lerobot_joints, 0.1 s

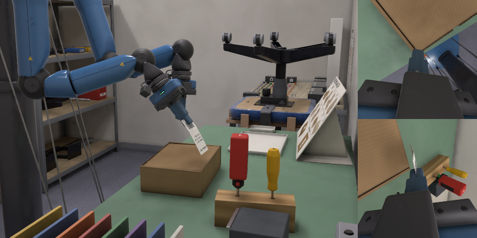R joints -11 -9 117 -19 -73 -66, 501 -205 209, 60 -20 -77, 76 -16 63, 0. L joints -24 13 95 10 -105 -30, 464 2 181, -4 -17 -98, -84 -53 12, 0. Torso joints 802. Base. Camera 577 -1421 486, -8 97 -22, 100 8 0
{"right_j1.pos": -10.9, "right_j2.pos": -9.2, "right_j3.pos": 116.7, "right_j4.pos": -19.0, "right_j5.pos": -72.9, "right_j6.pos": -65.8, "right_grip.pos": 0, "left_j1.pos": -24.1, "left_j2.pos": 12.6, "left_j3.pos": 95.1, "left_j4.pos": 10.2, "left_j5.pos": -105.4, "left_j6.pos": -30.2, "left_grip.pos": 0, "t1.pos": 801.6, "forward.pos": 0.0, "left.pos": 0.0, "turn_left.pos": 0.0}

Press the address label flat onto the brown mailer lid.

{"right_j1.pos": -19.0, "right_j2.pos": -8.4, "right_j3.pos": 114.4, "right_j4.pos": -22.3, "right_j5.pos": -72.6, "right_j6.pos": -57.5, "right_grip.pos": 0, "left_j1.pos": -24.1, "left_j2.pos": 12.6, "left_j3.pos": 95.1, "left_j4.pos": 10.2, "left_j5.pos": -105.3, "left_j6.pos": -30.2, "left_grip.pos": 0, "t1.pos": 801.6, "forward.pos": 0.0, "left.pos": 0.0, "turn_left.pos": 0.0}
